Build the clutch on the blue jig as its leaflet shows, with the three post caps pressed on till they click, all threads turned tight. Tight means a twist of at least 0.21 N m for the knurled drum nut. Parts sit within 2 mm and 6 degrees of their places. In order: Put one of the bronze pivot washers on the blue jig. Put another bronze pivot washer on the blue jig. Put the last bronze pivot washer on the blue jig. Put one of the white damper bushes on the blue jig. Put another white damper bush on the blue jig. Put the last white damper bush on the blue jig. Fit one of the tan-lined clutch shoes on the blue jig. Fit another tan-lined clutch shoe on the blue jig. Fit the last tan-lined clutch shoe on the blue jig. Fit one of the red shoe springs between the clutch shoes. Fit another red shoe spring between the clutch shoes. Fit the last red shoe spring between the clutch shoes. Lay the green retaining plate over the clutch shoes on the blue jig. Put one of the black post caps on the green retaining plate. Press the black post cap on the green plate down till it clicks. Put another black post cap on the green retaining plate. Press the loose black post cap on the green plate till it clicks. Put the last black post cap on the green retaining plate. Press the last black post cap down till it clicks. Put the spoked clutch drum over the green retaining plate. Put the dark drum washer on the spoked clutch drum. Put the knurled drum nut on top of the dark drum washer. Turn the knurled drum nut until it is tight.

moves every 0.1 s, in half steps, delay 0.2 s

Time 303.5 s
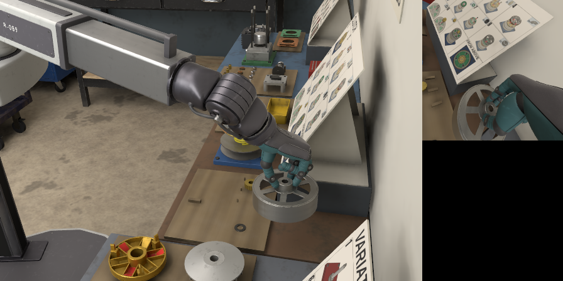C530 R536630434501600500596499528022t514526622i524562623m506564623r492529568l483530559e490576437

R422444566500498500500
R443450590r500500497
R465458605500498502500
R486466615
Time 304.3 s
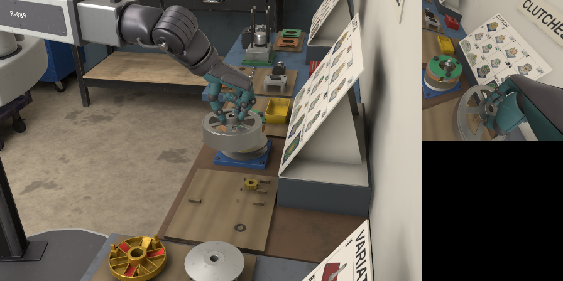C530 R511610467500600500595500530022t514526622i524562623m506564622r492528564l483531556e464558467

R525490620502498500500
R526494616
R525500608502498500500
R522510594
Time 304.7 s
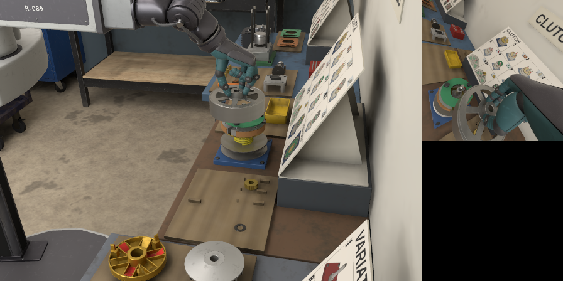C530 R516607497500600500595500532022t514526622i524562623m506564623r492528564l483531556e466556489

R519520574
R514530547
R506542519
R502542504
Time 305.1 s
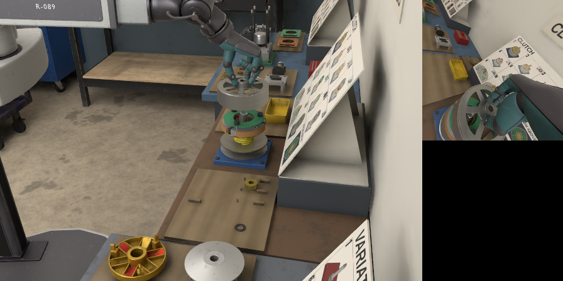C530 R520611516500600500595500532022t514526622i524562623m506564623r492528564l483531556e470558506

R500536498t504523492i497488497l501500501
R500526498
R500516498
hold
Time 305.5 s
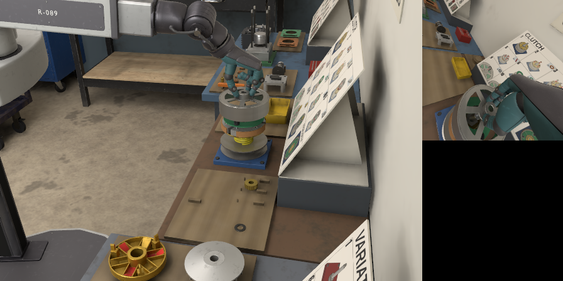C530 R521620518500600500595500532022t514526622i524562623m506564622r492528564l483531556e471566508

R502500498
hold
hold
R500496500
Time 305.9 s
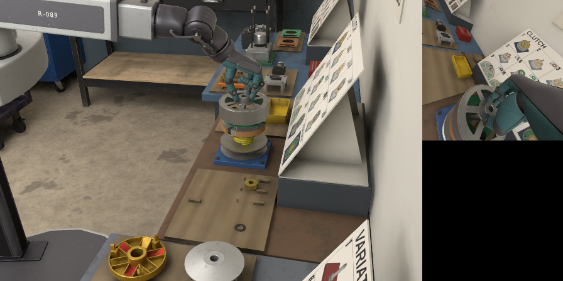C530 R521622518500600500595500532022t515526622i523562623m505564622r492528564l483531556e471568508

hold
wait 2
R500498500498500500500
R498498500496500502500
R498502500
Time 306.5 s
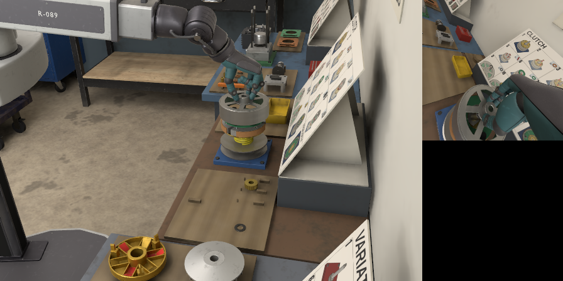C530 R521622518500600500595500532022t515526622i523562623m505564622r492528564l483531556e471568508

R500504500
R500506500
R500508500
R500508500
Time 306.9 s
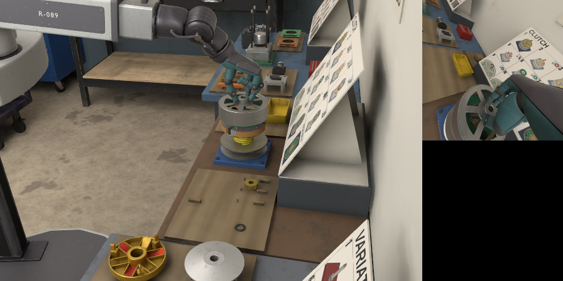C530 R520623518499600499595501532022t515526622i523562623m505564622r492528564l483531556e471568509

R500508500
R500508500
R500508500
R500508500
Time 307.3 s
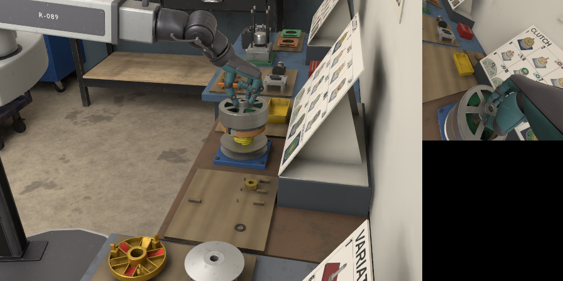C530 R520625518499600499595501532022t515526622i523562623m505564622r492528564l483531556e471570509

R500510498
R500510498
R500508500
R500508500
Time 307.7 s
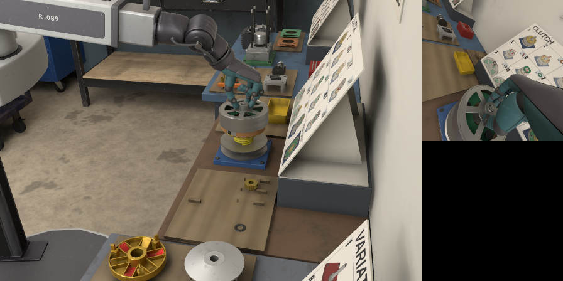C530 R520627518499600499595501532022t515526622i523562623m505564622r492528564l483531556e471572509

R502508500
R502506500
hold
hold
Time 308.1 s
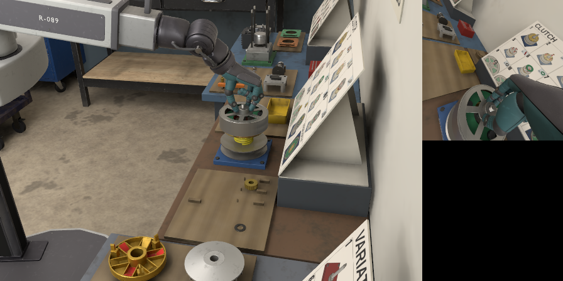C530 R521630518499600499595501532022t515526622i523562623m505564622r492528564l483531556e472574509

R500502498t501512497i500494499m500495499r500500499
Rt500499500i500499500m500499500r500499500l500499500
Ri500501500m500501500r499500500l499500500
Rt500499500r500500499l500501500
Ri499501500m500501500r500501500l500501500
Rt500499500m500501500l501500500
Rt500495500i499505500m500505500l501500501
Rt500493499i500511499m500508499r500500503l500500507
Rt501493500m501506500r499501509l500499508
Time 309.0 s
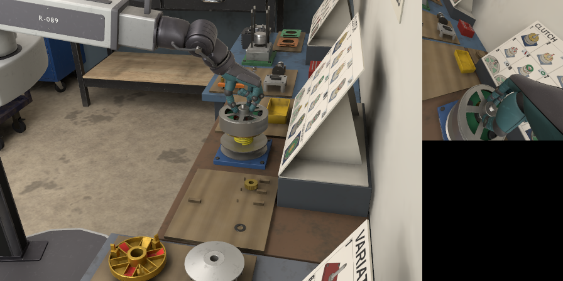C530 R520630518499600499595501532026t514524622i523565623m505566623r492529565l483531556e472574509

Rt501495500i501505499l499500506
R502500500i501500500l500501508
Rt501499500r500501503
Rr500501503l500501502
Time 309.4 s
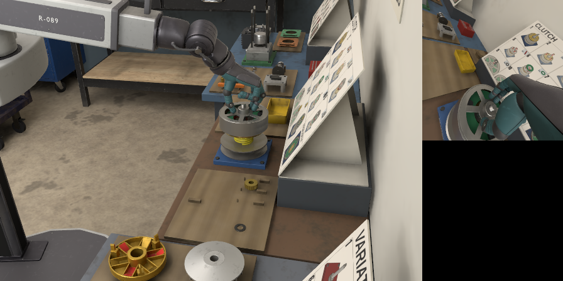C530 R520630518499600499595502532041t515518622i523574622m506573623r491529573l482531563e472575509

Rt500501500r500501503l500501504
Rt500505500i500498500m500498500
Rt501517497i499493499m500492498r500500498l501500501
Rt502528492i499487498m499487496r500499496l501499496
Rt499499500i500502500m500502500r500501500l500500502
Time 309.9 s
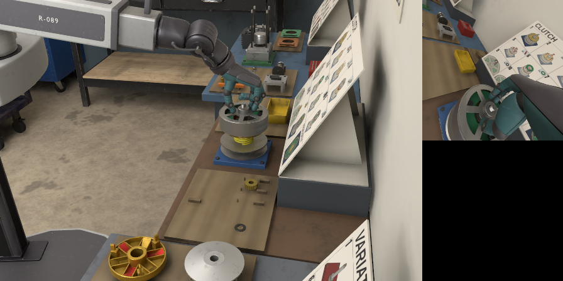C530 R520630518499600499595501532039t516518622i524573623m506573623r491531578l482532569e472575509

R502490500m500507502r500501502l500501502
R502476500t499493502i501509501m501508502l500501502
R502468500t499496501i500504500m500504501l500501502
R502468500t500499500i500501500m500501500
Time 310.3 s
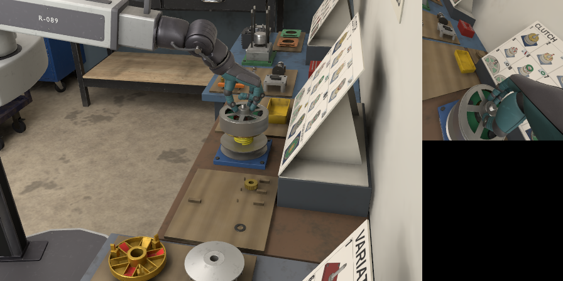C530 R520629518499600499595501532030t515525621i523570623m506570622r491531577l482532569e471574509

R502476498t500501500m500499500
hold
hold
R500502500
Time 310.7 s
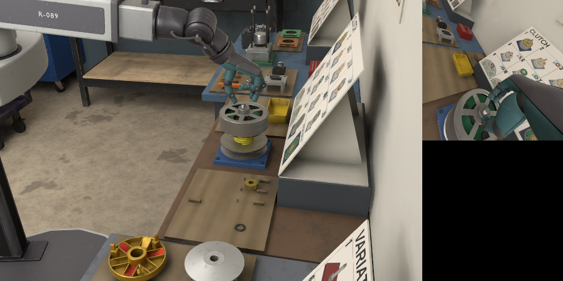C530 R520623518499600499595501532037t515521622i524574623m506574623r491532579l482532570e471569509

R500500500
Rt500499500i500501500m500499499
Rt500493501i499509500m499491496
Rt500481502i496520499m498481488
Rt500476501i494526497m499470475
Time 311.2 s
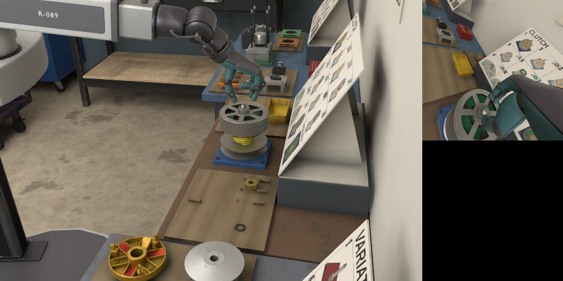C530 R520623518499600499595501532037t515522622i524574623m506573623r491532579l482532570e471568509

Rt501477499i494522495m501475472
Rt500484498i495512496m501484480
Rt500491498m501492490
Rm500496493
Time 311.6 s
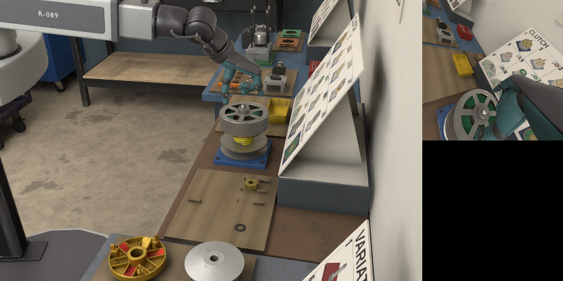C530 R520623518499600499595501532060t515496623i517601620m505542597r491532579l482532570e471568509

hold
Rm500499496
R501502494t500503500i500489501
R500506480t500507500i500481494
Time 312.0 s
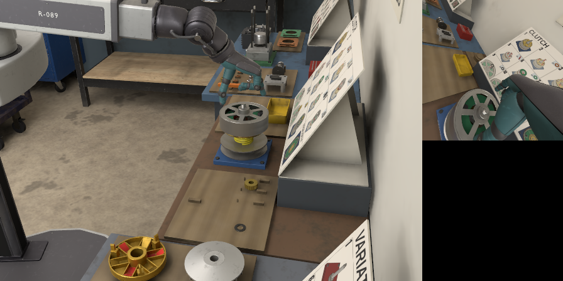C530 R520623518499600499595501532064t515491622i515603618m506537588r491532579l482532570e471568509

R499510460500498500500t500510500i500480489
R498514434t500511500i501484486
R495520412500498498500t500510497i502488491
R493526396500496498500t500511489i502489496
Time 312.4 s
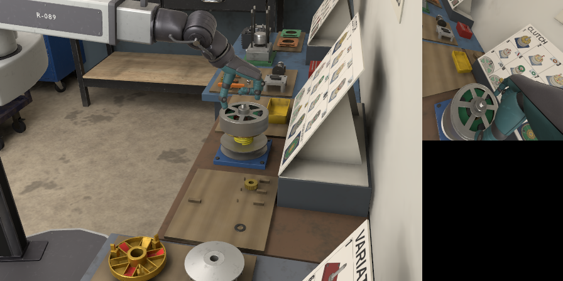C530 R520624512499600499594501533046t515498622i515583612m506536587r491532579l482532570e471569505

R494530386500496498500t500510487i501491499
R494534384500496500500t501510488
R492536384500494500500t501510492
R494536384500494498500t501510495
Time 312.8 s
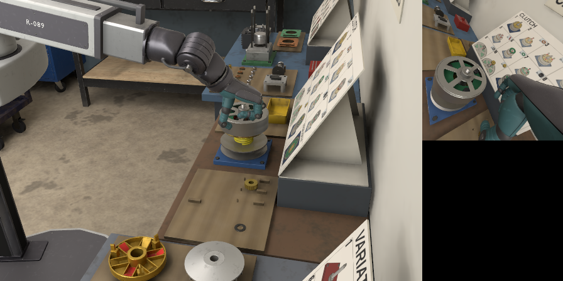C530 R518630489501600499593499536026t516512611i517571605m506536587r491532579l482532570e470574486

R494538386500494498500t501509497
R492542388500496500500t500504499i501495498m500500499r500499498l500500499
R493546392500496500500t500500499i500500499m500501500r500500499l500500501
R493550398500496498500t501501499i500501500
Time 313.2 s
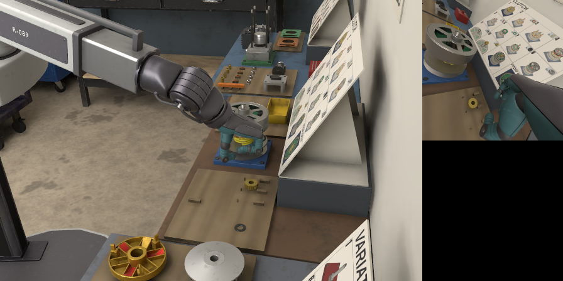C530 R516638463502600501592498540014t517523605i517569605m506536587r491532579l482532570e471582463

R495552408500496498500t500502499i500499500m501500500r500500499l500500501
R497552426t501500500i500501501m500500501r500499500
R498546448t500501500
R498538470498498500500t500501500
